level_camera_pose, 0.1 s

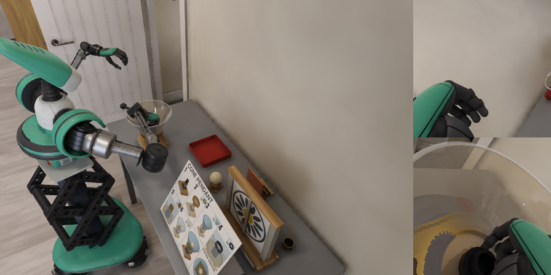R -287 1025 1224, -1 100 1, 51 0 86, 32, tips 15 15 124, 15 79 125, 6 45 62, -10 43 55, -22 42 51. L -472 803 1521, 62 77 -11, -76 63 14, 35, tips 15 -22 124, 21 -72 125, 4 -72 125, -12 -72 121, -28 -75 109. Base. Camera 1141, 1 66 75, 100 -2 0
R428756556499600501551500586032t500500500i500500500m500500500r500500500l500500500 L382701630562577489424563514035t500500500i500500500m500500500r500500500l500500500 B500500500

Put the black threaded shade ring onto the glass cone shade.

R429757556499600500581501558017t501509499i501490499 Lt500501500
